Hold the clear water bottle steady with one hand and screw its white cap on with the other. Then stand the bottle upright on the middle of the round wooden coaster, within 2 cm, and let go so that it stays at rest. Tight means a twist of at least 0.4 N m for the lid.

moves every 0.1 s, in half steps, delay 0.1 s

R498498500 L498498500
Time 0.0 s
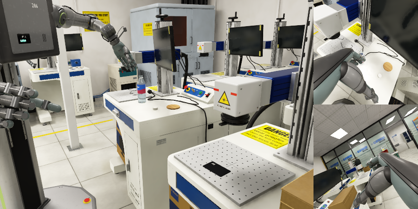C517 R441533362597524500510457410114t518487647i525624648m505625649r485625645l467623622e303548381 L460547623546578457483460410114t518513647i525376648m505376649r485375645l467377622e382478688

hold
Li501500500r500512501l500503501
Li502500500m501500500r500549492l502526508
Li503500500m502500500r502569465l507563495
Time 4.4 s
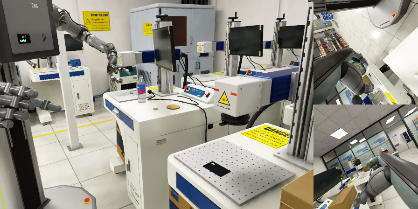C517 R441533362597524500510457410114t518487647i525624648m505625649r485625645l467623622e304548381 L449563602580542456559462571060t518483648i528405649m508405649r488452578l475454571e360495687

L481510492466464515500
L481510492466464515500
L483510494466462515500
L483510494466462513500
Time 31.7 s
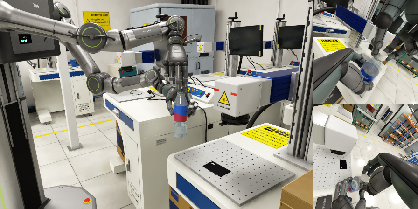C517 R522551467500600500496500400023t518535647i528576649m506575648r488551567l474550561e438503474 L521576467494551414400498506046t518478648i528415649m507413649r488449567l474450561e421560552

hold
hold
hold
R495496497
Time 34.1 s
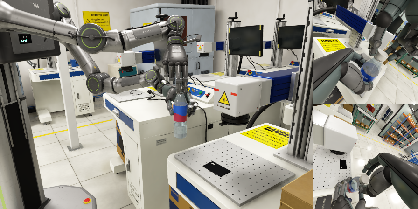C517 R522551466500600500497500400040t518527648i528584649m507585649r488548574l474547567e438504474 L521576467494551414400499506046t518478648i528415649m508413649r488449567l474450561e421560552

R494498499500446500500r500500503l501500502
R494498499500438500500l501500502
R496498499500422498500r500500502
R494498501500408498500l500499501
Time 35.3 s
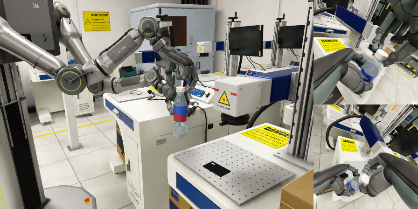C517 R521551467499600499600500491039t518527648i528584649m507585649r488548578l474546571e422538458 L521576467494551414400499506046t518478648i528415649m508413649r488449567l474450561e421560552

R494496499502374500500
R494494499504378501500
R496494499504388501500
R496494499506422499500
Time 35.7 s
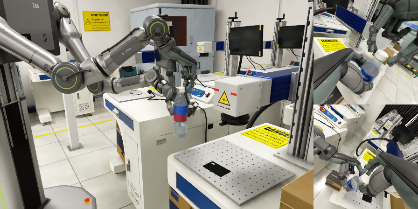C517 R521551467500600498587501550039t518527648i528584649m507585649r488548578l474546571e426532444 L521576467495552414400499506046t518478648i528415649m508413649r488449567l474450561e421560552

hold
R496494499504484501500
R496494501
hold
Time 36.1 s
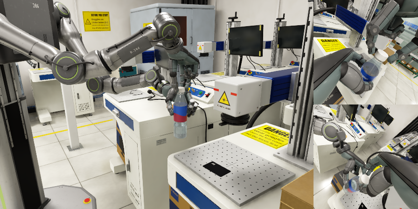C517 R521551467501600500558500581039t518527648i528584649m507585649r488548578l474546571e430525439 L521576467495552414400499506046t518478648i528415649m508413649r488449567l474450561e421560552

hold
L498498500
hold
R498498502
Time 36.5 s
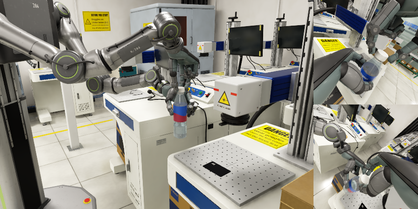C517 R521550467500600500558500581039t518527648i528584649m507585649r488548578l474546571e430524439 L521576467495552414400499506046t518478648i528415649m508413649r488449567l474450561e421560552

R500500502
hold
hold
hold
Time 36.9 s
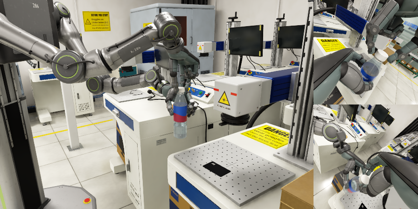C517 R521551467500600500558500581039t518527648i528584649m507585649r488548578l474546571e430524439 L521576467495552414400499506046t518478648i528415649m508413649r488449567l474450561e421560552

Rt500501500m500499500
Rt500504500i500496500m500496500
Rt500505500i500495500m500494500
Rt500505500i500495500m500494500
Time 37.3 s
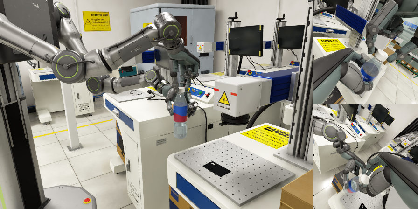C517 R521551467500600500558500581037t518529648i528583649m507583649r488548578l474546571e430524439 L521576467495552414400499506046t518478648i528415649m508413649r488449567l474450561e421560552

Rt499500500i500495500m500494500
Rt500499500i500495500m500494500
Ri500495500m500499500
Ri500495500
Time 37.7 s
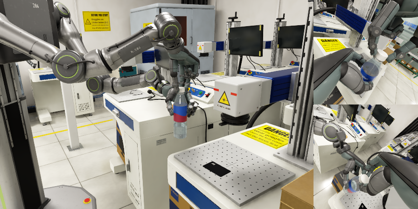C517 R521551467500600500558500581028t518531648i528577649m507576650r488548578l474546571e430524439 L521576467494551414400499506046t518478648i528415649m508413649r488449567l474450561e421560552

Ri500495500
Rt500511498i499496499m500494498l501500500
Rt502525493i498491496m500488495r500500497l501501497
Rt503537487i497485494m499483493
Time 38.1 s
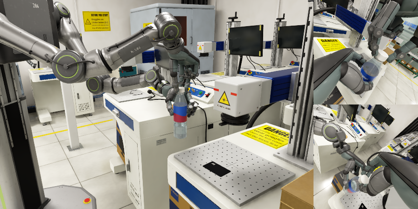C517 R521551467500600500558500581026t518530648i529573650m507575649r488548578l474546571e430524439 L521576467495552414400499506046t518478648i528415649m508413649r488449567l474450561e421560552

Rt503533488m499485493r500500496l501501497
R498496502500522500500t502525492i498488496m499488495r500500497l501501497
R498498502498556500500r500500497
R498498502498588500500r500500497l500500497
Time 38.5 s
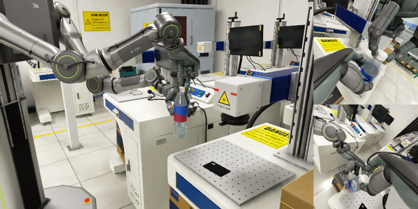C517 R521551467500600500560500580023t518533648i528573649m507574649r488548574l475548566e430525439 L521576467494551414400499506046t518478648i528415649m508413649r488449567l474450561e421560552

R498498502498610500500t503527492m500487495r500501497l500500497
R498496500500620498500t504532489i497485494m500484493r500501497
R500496502500628498500t504535487i497483493m499483492r500501497l500501497
R500496500498630498500r500501497
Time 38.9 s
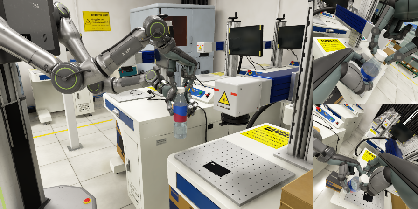C517 R521551467499600500592501539023t518533648i528573649m507574649r488549570l475548563e424535447 L521576467494552414400499506046t518478648i528415649m508413649r488449567l474450561e421560552

R500496500498630500500
R500496500498628500500r499502499l500501499
R500496500496626499500
R498496500496622499500
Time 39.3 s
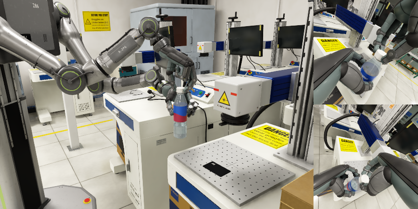C517 R522551467499600501596501470023t516533648i528572648m506574649r488550567l474549561e422537462 L521576467494551414400499506046t517478648i528415649m508413649r488449567l474450561e421560552

R498496500496614499500t510535487i497485495m500482492r500501499 Lt505469493i498517496
R498496500496586499500
Rt516535487i498488495m500479491
Rt519535488
